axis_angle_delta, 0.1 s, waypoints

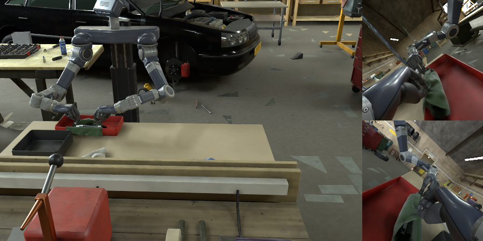R 510 -145 905, 0 50 -87, 0 87 50, 0, tips 16 43 124, 23 53 124, 6 47 125, -10 43 56, -22 42 51. L 512 -18 903, 0 -50 -87, -1 87 -50, 0, tips 13 -44 123, 23 -55 125, 2 -53 125, -10 -43 56, -22 -42 51. Base. Camera 2276 541 1744, -90 -5 -43, -5 100 -1

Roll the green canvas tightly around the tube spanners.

right position: 0.4 -0.1 0.0; thumb: 0.2 2.7 -1.4; index: -0.2 -1.0 -0.5; middle: -0.1 -1.3 -0.8; ring: 0.0 0.0 0.0; little: 0.0 0.0 0.0
left position: 0.3 0.0 -0.1; thumb: 0.5 -2.4 -1.2; index: -0.2 1.0 -0.4; middle: 0.3 1.3 -0.7; ring: -0.1 0.0 0.0; little: 0.0 0.0 0.0
base: -0.1 0.0 0.0
